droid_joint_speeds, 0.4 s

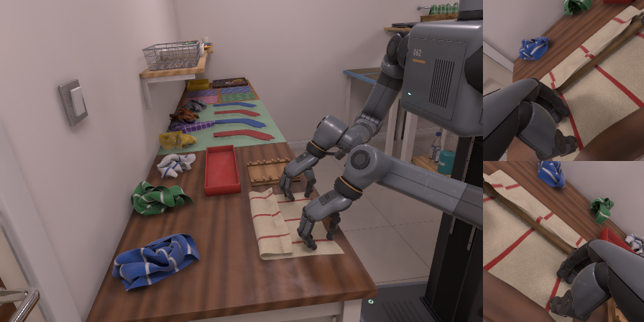R joints 7 26 -51 120 -8 -83 56, 450 -56 819, -3 -1 -100, 100 3 -3, 32, tips 17 23 124, 26 70 125, 6 71 125, -15 71 121. L joints 4 49 -47 129 3 -75 64, 443 154 821, -4 1 -100, -100 -2 4, 32, tips 17 -23 124, 26 -71 124, 6 -71 124, -15 -71 121. Torso joints 663. Base. Camera 632 783 1325, -1 -91 -41, -100 5 -8

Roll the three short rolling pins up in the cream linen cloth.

[-0.01, 0.00, -0.01, -0.03, -0.01, 0.04, 0.01, 0.66, 0.000, 0.000, 0.000, 0.000, 0.000, 0.000, 0.000, 0.000, 0.000, 0.000, 0.000, 0.000, -0.01, -0.01, -0.02, -0.04, -0.02, 0.04, 0.00, 0.67, 0.000, 0.000, 0.000, 0.000, 0.000, 0.000, 0.000, 0.000, 0.000, 0.000, 0.000, 0.000, 0.000, 0.000, 0.000, 0.000]
